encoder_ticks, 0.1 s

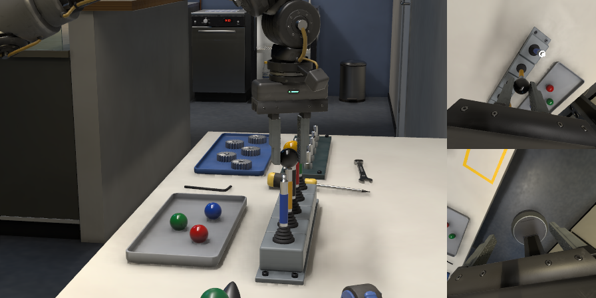R joints 129 -2 -104 94 -71 38 -172, 457 18 272, 0 0 -100, 0 -100 0, 110. L joints -59 140 34 63 -69 36 83, 584 541 162, 0 0 -100, -42 -91 0, 31. Torso joints 666. Camera 1467 -194 456, -80 55 -24, 57 82 -1
3517,2021,859,3114,1243,2480,86,110,1375,3636,2435,2761,1264,2459,2990,31,666

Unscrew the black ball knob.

3516,2021,859,3115,1243,2479,87,110,1372,3634,2444,2758,1256,2453,3334,0,667
